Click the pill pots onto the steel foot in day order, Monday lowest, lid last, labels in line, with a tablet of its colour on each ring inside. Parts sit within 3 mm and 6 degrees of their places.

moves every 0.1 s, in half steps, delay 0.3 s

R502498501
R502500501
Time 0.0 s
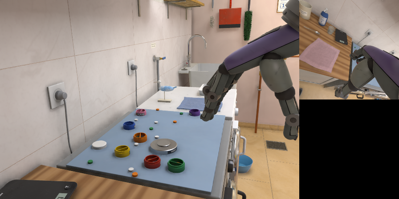C517 R533539327500600500420500560093t515490622i521603619m504605623r487605619l472601598e578502321

hold
Re501498498
Re500498500
Re500498500
Re500498500
Re501496498
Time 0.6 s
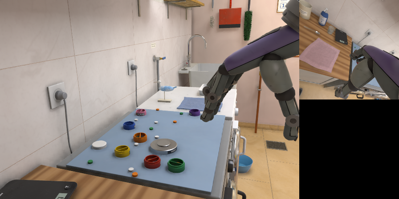C517 R533538327500600500420500560093t515490622i521603619m504605623r487605619l472601598e578501321

Re502496501
Re500498500
Re501496498
Re502494501
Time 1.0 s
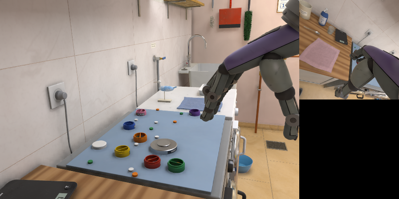C517 R533539327500600500420500560093t515490622i521603619m504605623r487605619l472601598e579501321

Re502496501
Re501496498
Re501494498
Re502494501
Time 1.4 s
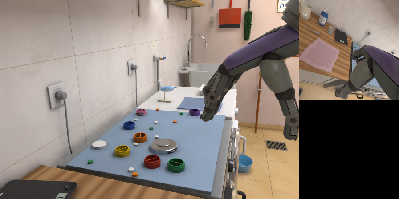C517 R533539327500600500420500560093t515490622i521603619m504605623r487605619l472601598e579500321

Re502496501
Re501496498
Re503492499
Re503492499
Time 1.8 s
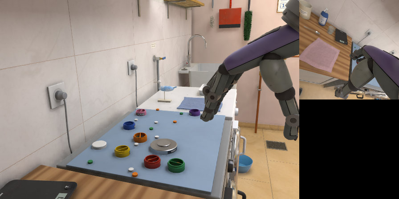C517 R533539327500600500420500560093t515490622i521603619m504605623r487605619l472601598e580499321

Re502494501
Re501492498
Re501496498
hold
